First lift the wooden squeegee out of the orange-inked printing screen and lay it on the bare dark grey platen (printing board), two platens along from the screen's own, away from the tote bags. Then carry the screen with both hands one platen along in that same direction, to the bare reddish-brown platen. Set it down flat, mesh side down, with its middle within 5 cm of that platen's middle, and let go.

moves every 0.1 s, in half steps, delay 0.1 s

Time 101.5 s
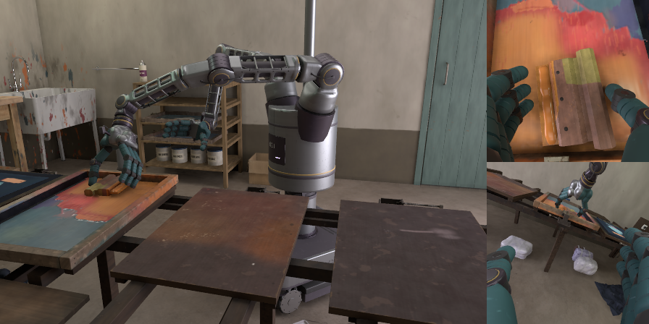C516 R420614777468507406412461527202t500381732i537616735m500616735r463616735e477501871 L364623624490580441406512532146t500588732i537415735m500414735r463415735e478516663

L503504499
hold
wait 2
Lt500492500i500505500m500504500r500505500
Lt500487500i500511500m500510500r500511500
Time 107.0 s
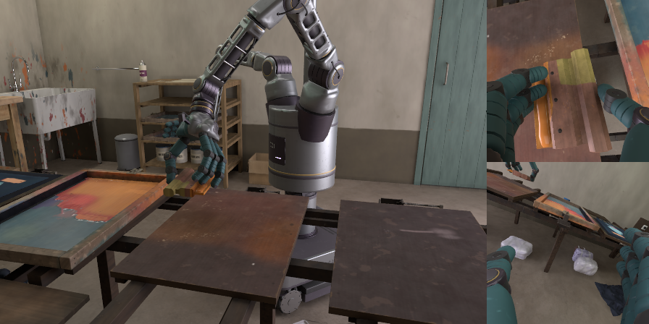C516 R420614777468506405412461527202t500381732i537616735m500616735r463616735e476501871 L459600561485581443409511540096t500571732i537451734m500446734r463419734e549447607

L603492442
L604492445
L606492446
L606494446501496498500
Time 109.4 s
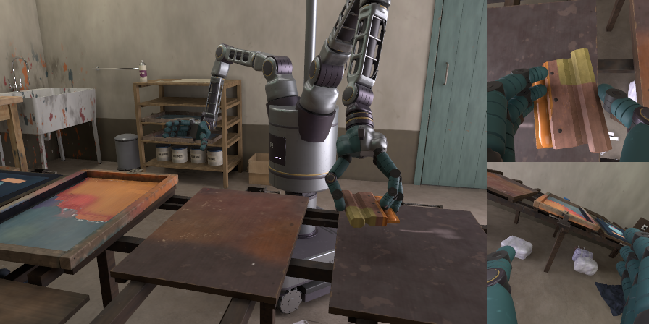C516 R420614777468507405412461527202t500381732i537616735m500616735r463616735e476501871 L595604510496580441404512524096t500571732i537451734m500446734r463419734e619435608

L603528475498494499500e568536487
L578550481497494501500e556550472
L546568490e539560461
L515568497e524560459
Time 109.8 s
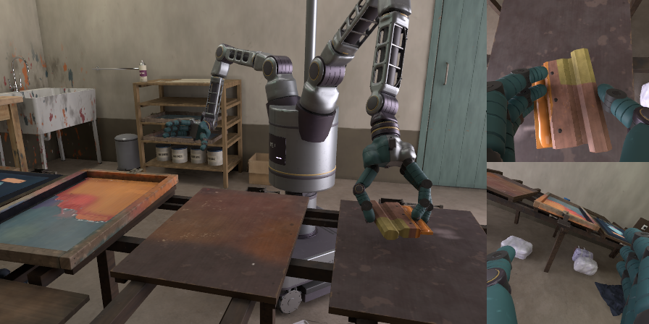C516 R420614777468507405412461527202t500381732i537616735m500616735r463616735e476501871 L611615506497580440403512521097t500571732i537451734m500446734r463419734e631445603

L504558500e514552464
L496538502e505536475
L498522503e500522484
L498508503e498510492
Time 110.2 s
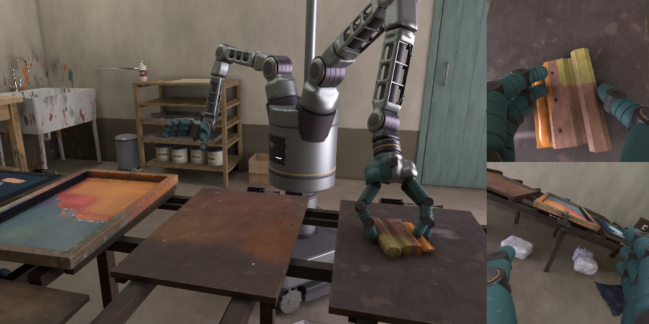C516 R420614777468507405412461527202t500381732i537616735m500616735r463616735e476501871 L612624505498579439403512520097t500571732i537451734m500446734r463419734e634453598

L500504504e499504495
Le498502496
hold
L502496501500498500500
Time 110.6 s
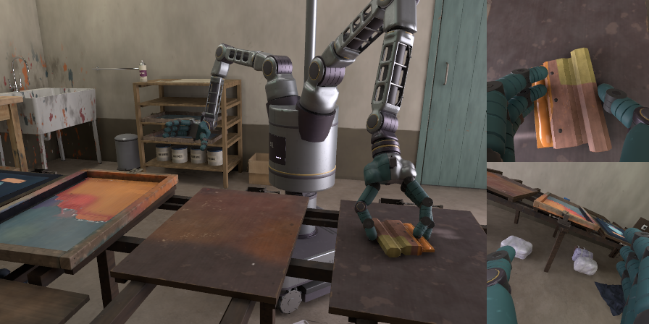C516 R420614777468507406412461527202t500381732i537616735m500616735r463616735e476501871 L612624505498579439403513520097t500571732i537451734m500446734r463419734e633453598

hold
L500498500500500500500
hold
L501496503
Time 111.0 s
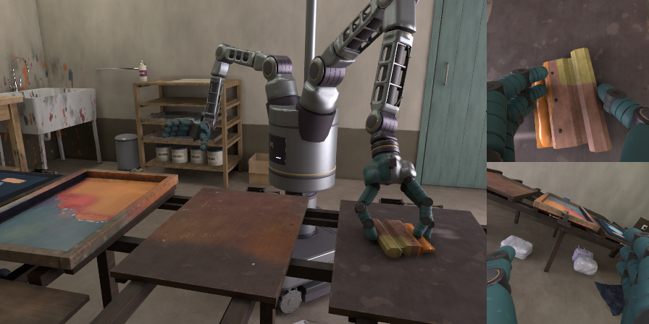C516 R420614777468507406412461527202t500381732i537616735m500616735r463616735e476501871 L612624505499579439403514520097t500571732i537451734m500446734r463419734e633453598

L502496501500498500500
hold
L500496500500500500500
hold
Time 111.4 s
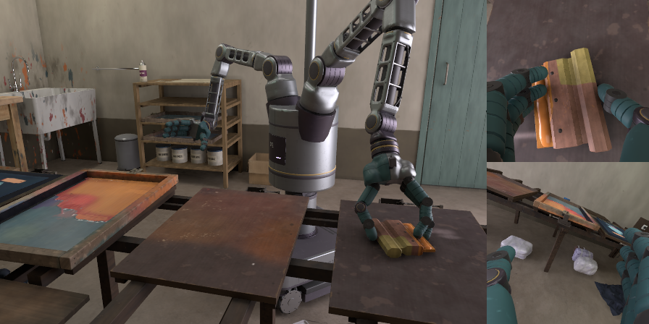C516 R420614777468507406412461527202t500381732i537616735m500616735r463616735e476501871 L612624505499579438403514519097t500571732i537451734m500446734r463419734e633453597

L502498501t500488500r500519500
Lt500496500r500506500
Lt500501500i500499500r500499500
Lt500501500i500498500m500498500r500499500
Lt500502500i500497500m500497500r500499500
Lt500503500i500497500m500496500r500498500
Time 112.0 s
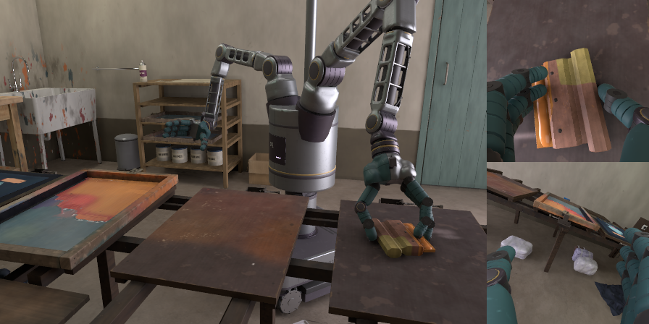C516 R420614777468507406412461527202t500381732i537616735m500616735r463616735e476501871 L612624505499579438403514519100t500573732i537450734m500445734r463416734e633453598

Lt500506500i500492500m500492500r500495500
Lt500513500i500481501m500482501r500489501
Lt500519500i500471501m500475501r500486501
Lt500520499i500475500m500480500r500491500
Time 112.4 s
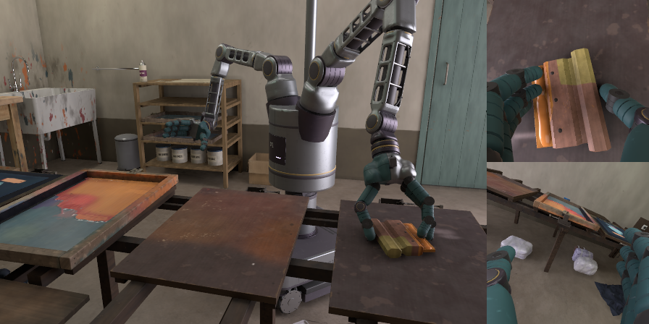C516 R420614777468507406412461527202t500381732i537616735m500616735r463616735e476501871 L612624505499579438403513519127t500583732i537431735m500428735r463406735e633453598

Lt500518499i500485500r500498500
Lt500513499r500503500
R501496498t500502500i500498500m500498500r500498500 L499496502500502500500t500511499i500496500m500496500r500501500
R493492491503500499500t500508500i500492500m500492500r500492500 L498484503503502502500t500508498i500494500m500494500r500498500
